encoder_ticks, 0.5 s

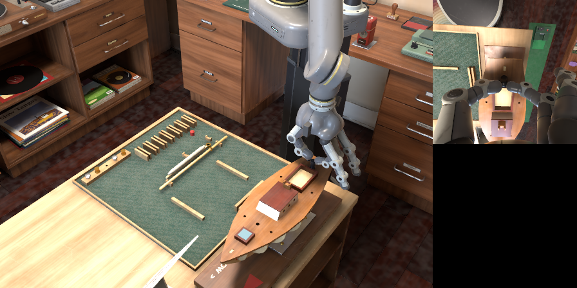R joints -63 40 2 109 -10 35 -56, 269 470 989, 0 1 -100, -39 92 1, 7, tips 0 -18 158, 30 105 171, 0 13 161, -30 105 171. Torso joints 927. Base. Camera 888 1158 1806, -34 -69 -64, -89 46 -2
1331,2508,2073,3289,1935,2443,1409,7,0,-18,158,30,105,171,0,13,161,-30,105,171,927,0,0,2048

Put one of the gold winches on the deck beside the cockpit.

1331,2507,2073,3291,1935,2444,1409,20,0,-22,158,30,117,163,0,21,161,-30,118,162,927,0,0,2048
